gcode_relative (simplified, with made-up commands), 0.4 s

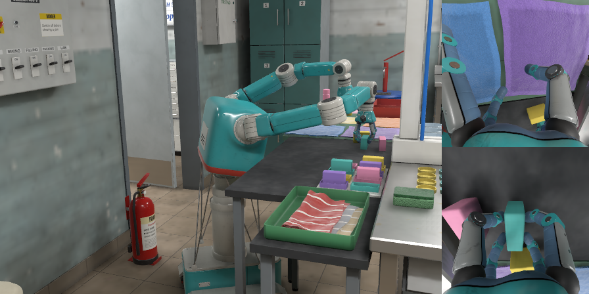R 559 -261 38, 0 0 -100, -24 97 0, 40, tips 0 -27 123, 25 0 123, 0 26 123, -27 0 123. L 612 42 111, 20 4 -98, 96 20 21, 43, tips 0 28 123, 97 0 108, 0 -29 123, -96 0 108. Base. Camera -312 -2133 509, 13 96 -24, 99 -14 -3

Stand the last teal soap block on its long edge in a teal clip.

T1 G91 G1 X0.0 Y0.0 Z0.0 A0.0 B0.0 C0.0 S18.8
T1 M100 (thumb) 0.0 26.8 -16.6
T1 M100 (index) -36.5 0.0 -28.3
T1 M100 (middle) 0.0 -37.0 -28.8
T1 M100 (ring) 38.3 0.0 -28.0
T2 G91 G1 X0.0 Y0.0 Z0.0 A0.0 B0.0 C0.0 S43.6
